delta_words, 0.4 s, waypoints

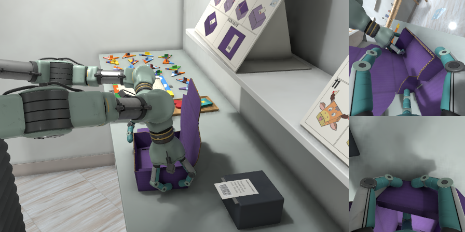R 7 613 819, 21 98 1, -91 19 37, 22, tips 0 -19 133, 16 10 132, -16 10 133. L -68 543 1011, 18 35 -92, -88 47 1, 136, tips 0 74 148, 60 -34 150, -74 -42 144. Base. Camera 1386, 0 44 90, 100 -1 0

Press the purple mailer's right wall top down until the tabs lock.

R left 1 down 2 tipleft 4 close 2t500501500i499500500m500499500 L right 0 tipaway 0 open 6t500505498i509495497m507503503
